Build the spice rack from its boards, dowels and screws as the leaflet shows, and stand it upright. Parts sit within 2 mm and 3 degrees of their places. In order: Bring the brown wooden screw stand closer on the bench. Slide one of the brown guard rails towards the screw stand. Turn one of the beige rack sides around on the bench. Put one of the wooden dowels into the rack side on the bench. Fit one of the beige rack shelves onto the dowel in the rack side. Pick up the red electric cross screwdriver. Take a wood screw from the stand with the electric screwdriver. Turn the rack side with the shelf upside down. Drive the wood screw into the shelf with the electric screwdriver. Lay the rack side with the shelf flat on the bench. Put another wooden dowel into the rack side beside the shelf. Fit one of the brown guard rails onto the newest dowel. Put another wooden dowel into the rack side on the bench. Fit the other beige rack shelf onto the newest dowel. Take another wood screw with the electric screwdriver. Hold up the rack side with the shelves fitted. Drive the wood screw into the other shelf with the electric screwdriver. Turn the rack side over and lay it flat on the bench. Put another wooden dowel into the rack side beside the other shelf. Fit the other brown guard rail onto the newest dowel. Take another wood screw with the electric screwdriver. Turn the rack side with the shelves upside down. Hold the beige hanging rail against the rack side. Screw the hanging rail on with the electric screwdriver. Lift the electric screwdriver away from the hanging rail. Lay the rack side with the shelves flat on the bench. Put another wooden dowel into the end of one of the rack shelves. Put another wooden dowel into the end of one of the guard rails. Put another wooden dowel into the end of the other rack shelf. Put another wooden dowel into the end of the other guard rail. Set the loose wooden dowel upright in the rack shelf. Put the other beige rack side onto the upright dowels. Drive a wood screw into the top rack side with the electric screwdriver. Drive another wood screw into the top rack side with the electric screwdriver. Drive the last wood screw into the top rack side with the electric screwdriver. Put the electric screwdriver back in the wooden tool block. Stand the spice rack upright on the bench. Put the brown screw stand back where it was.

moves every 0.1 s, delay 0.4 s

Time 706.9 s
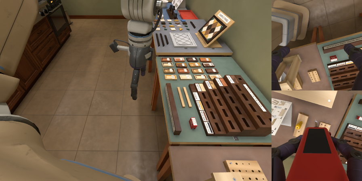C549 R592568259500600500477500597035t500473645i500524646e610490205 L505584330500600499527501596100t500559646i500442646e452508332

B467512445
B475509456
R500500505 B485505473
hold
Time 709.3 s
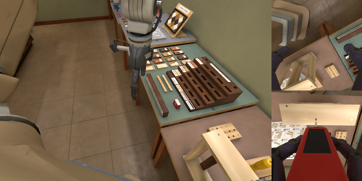C549 R585574265499600501477499597035t500473645i500524646e610492215 L505584330500600499527501596100t500559646i500442646e452508332

R500506500501500500500
R499503499
R499502498
R499502498
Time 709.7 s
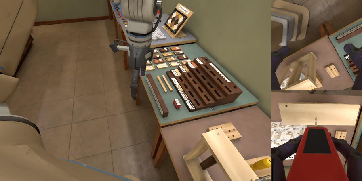C549 R585576265499600501477499597035t500473645i500524646e611493216 L505584330500600499527501596100t500559646i500442646e452508332

R499504499
R499505499
R499505499
R499504499
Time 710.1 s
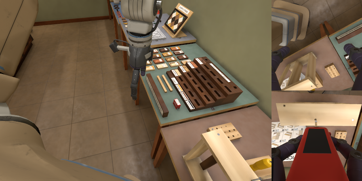C549 R586578265499600502477498597035t500473645i500524646e612494217 L505584330500600499527501596100t500559646i500442646e452508332

R499502499
hold
hold
hold
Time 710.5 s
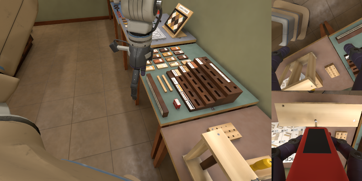C549 R586581265499600502477498597035t500473645i500524646e613496218 L505584330500600499527501596100t500559646i500442646e452508332

R499502499
R499505498
R499507499
R499509499e500503506
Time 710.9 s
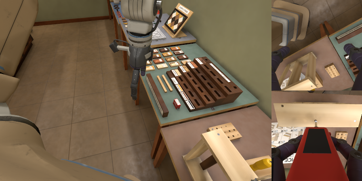C549 R586582266499600502477498597035t500473645i500524646e613496218 L505584330500600499527501596100t500559646i500442646e452508332

R499509499e500503506
R500509498e501505505
Re502506504
hold
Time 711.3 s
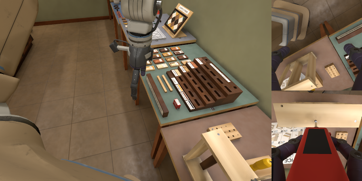C549 R586583266499600502477498597035t500473645i500524645e613496219 L505584330500600499527501596100t500559646i500442646e452508333

hold
hold
hold
R500507499
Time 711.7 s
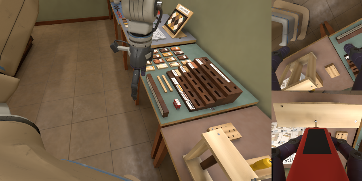C549 R586583266500600502477498597035t500473645i500524645e613496219 L505584331500600499527501596100t500559646i500442646e453508333

hold
hold
hold
hold
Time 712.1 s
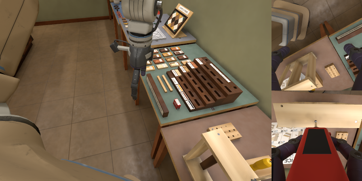C549 R586584266499600502476498597035t500473645i500524645e613496220 L505584331500600499527501596100t500559646i500442646e453508333

hold
hold
hold
hold
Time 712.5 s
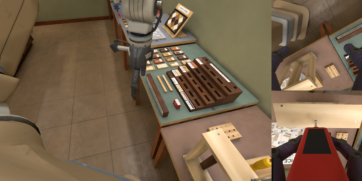C549 R586584266499600502476498597035t500473645i500524645e613497220 L505584331500600499527501596100t500559646i500442646e453508333

hold
hold
hold
hold
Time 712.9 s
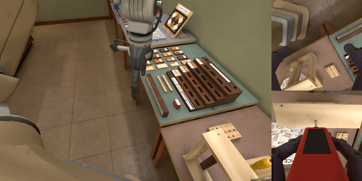C549 R586584266499600502476498597035t500473645i500524645e613497220 L505584331500600499527501596100t500559646i500442646e452508333

hold
hold
hold
hold
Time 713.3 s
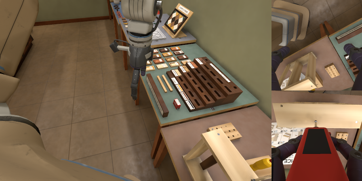C549 R586584266499600502476498597035t500473645i500524645e613497220 L505584331500600499527501596100t500559646i500442646e452508332

hold
hold
hold
R499506499
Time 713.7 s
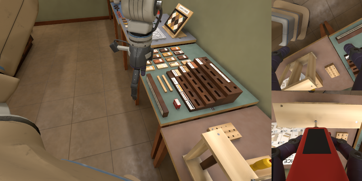C549 R586585266499600502476498597035t500473645i500524646e613497220 L505584331500600499527501596100t500559646i500442646e452508332

R499508499
R499510498
R500512499
R500512499
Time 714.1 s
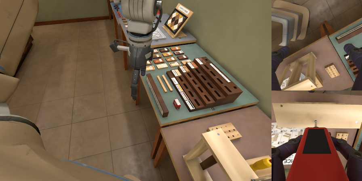C549 R586585266499600502476498597035t500473645i500524645e613497220 L505584331500600499527501596100t500559646i500442646e452508332

hold
R500513498
hold
hold
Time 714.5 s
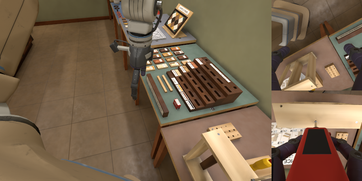C549 R586585266500600502476498597035t500473645i500524645e614497221 L505584331500600499527501596100t500559646i500442646e453508333

hold
R501512498
R501512498
R500512498
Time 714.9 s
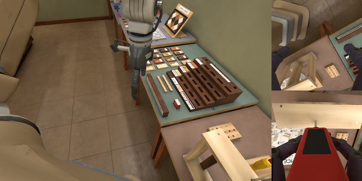C549 R586585266500600502476498597035t500473645i500524645e614497221 L505584331500600499527501596100t500559646i500442646e453508333

R500512498
R500512498
hold
R500512498
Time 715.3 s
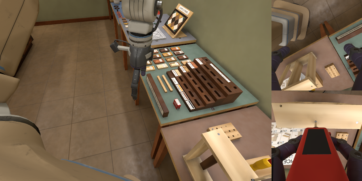C549 R586586266500600502476498597035t500473645i500524645e614497221 L505584331500600499527501596100t500559646i500442646e453508333

hold
R500512498
hold
hold
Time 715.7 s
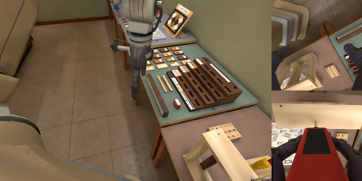C549 R586586266500600502476498597035t500473645i500524645e614498221 L505584331500600499527501596100t500559646i500442646e453508333

R501512498
hold
hold
hold
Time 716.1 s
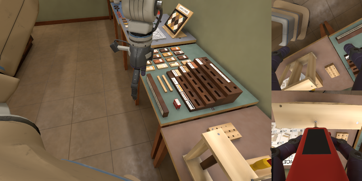C549 R586586266500600502476498597035t500473645i500524645e614498221 L505584331500600499527501596100t500559646i500442646e453508333

hold
hold
hold
R500510498
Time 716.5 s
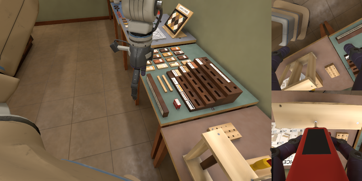C549 R586587266500600502475498597035t500473645i500524645e614498221 L505584331500600499527501596100t500559646i500442646e453508333

R500510498
R500511499
hold
hold
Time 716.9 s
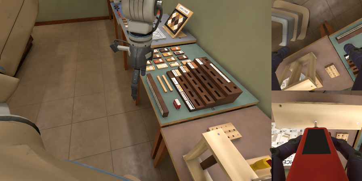C549 R586587266499600502475498597035t500473645i500524645e614498221 L505584331500600499527501596100t500559646i500442646e453508333

R500499498
R500488498
R500479499
R499475498e493488490
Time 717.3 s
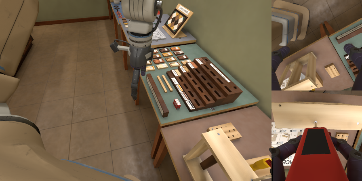C549 R586587266500600502475498597035t500473645i500524645e614498222 L505584331500600499527501596100t500559646i500442646e453508333

R498483497
R498492498
hold
hold
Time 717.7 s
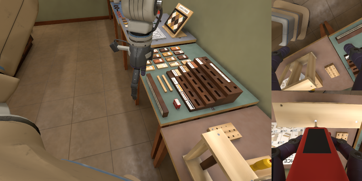C549 R586582266499600502476498597035t500473645i500524646e612495217 L505584330500600499527501596100t500559646i500442646e452507332

hold
hold
hold
R499499498
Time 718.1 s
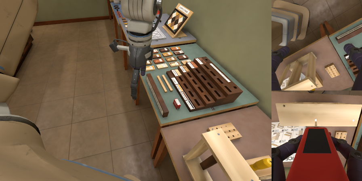C549 R586579266499600502477498597035t500473645i500524646e612494217 L505583330500600499527501596100t500559646i500442646e452507332

hold
hold
hold
B502501500
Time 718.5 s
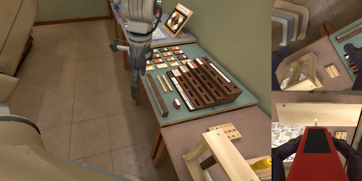C549 R586579265499600502477498597035t500473645i500524646e612494216 L505584330500600499527501596100t500559646i500442646e452507332

B509503500
B518507500
B526510500
B532513501
B535514501
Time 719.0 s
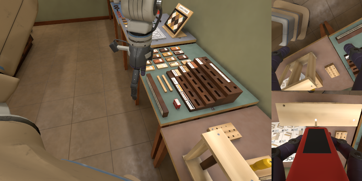C549 R586579265499600502477498597035t500473645i500524646e612494218 L505583330500600499527501596100t500559646i500442646e452508334

B534513501
B531512500
B526510500
B518507500
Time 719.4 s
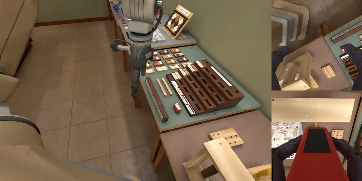C549 R586580266499600502477498597035t500473645i500524646e612494219 L505584331500600499527501596100t500559646i500442646e452508335

hold
hold
hold
hold
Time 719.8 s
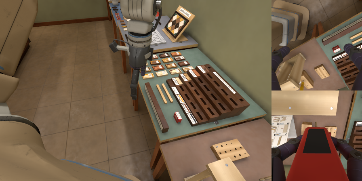C549 R585579265499600502477498597035t500473645i500524646e612494216 L505584330500600499527501596100t500559646i500442646e452507332

hold
hold
hold
hold
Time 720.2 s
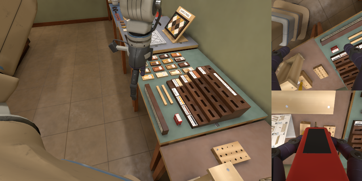C549 R586579265499600502477497597035t500473645i500524646e612494217 L505583330500600499527501596100t500559646i500442646e452507333

hold
R502508505
R507521514
R511533523
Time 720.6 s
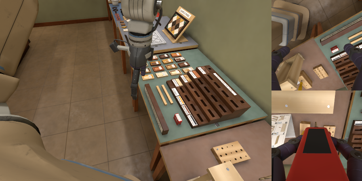C549 R586580265499600502477498597035t500473645i500524646e612494216 L505584330500600499527501596100t500559646i500442646e452508332

R513541528
R515547531e500529536
R515549532e497531535
R516550532e497538535
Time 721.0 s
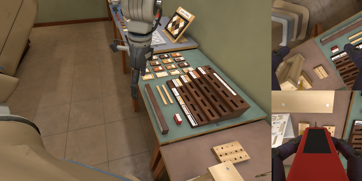C549 R588586270499600502477498597035t500473645i500524646e613499224 L505584330500600499527501596100t500559646i500442646e452508333

R516549532e498545532
R516549533e495548530
R516550533e489550530
R516547531e484549527
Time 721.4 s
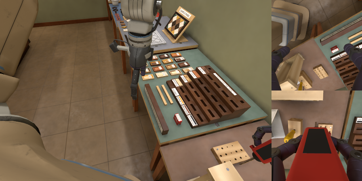C549 R595607283499600501477499597035t500473645i500524646e613513238 L505584330500600499527501596100t500559646i500442646e452507332

R514544529e479549525
R510533522e479541519
R507523515e481533514
R503510507e488519508
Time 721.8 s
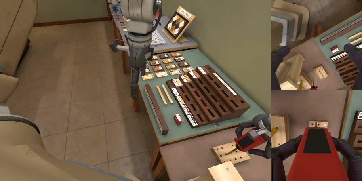C549 R602629298498600501477499597035t500473645i500524646e609534251 L505584330500600499527501596100t500559646i500442646e452508332

R501501501e495506505
hold
hold
hold
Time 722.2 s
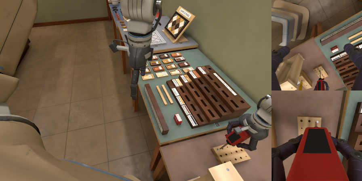C549 R606643306499600501477499597035t500473645i500524646e602547256 L505583330500600499527501596100t500559646i500442646e452507331

hold
R499497498
hold
hold
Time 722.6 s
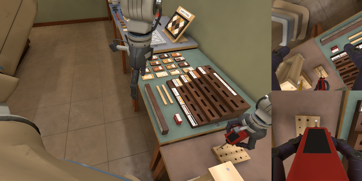C549 R607643307499600502477498597035t500473645i500524646e602547256 L505583330500600499527501596100t500559646i500442646e452507332

R499497498
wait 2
R499501498500500499500
R499504499
R499505499
R499504498
R499503497
R499503498
